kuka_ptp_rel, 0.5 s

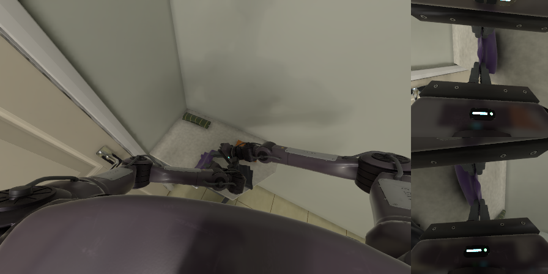R joints 61 39 -108 91 -11 7 -30, 445 16 883, 14 76 -64, 24 60 77, 3. L joints 33 11 -91 87 -6 -115 58, 376 43 882, 47 62 -63, -24 -60 -77, 3. Torso joints 859. Base. Head 9 57. Camera 125 10 1556, 53 8 -84, 15 -99 0

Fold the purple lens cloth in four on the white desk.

R: PTP_REL {A1 -1.93, A2 2.41, A3 -1.22, A4 -1.13, A5 1.29, A6 2.31, A7 -2.52}
R: GRIP(2.7)
L: PTP_REL {A1 -1.37, A2 -5.59, A3 -1.70, A4 -7.21, A5 0.86, A6 2.35, A7 1.67}
L: GRIP(4.7)
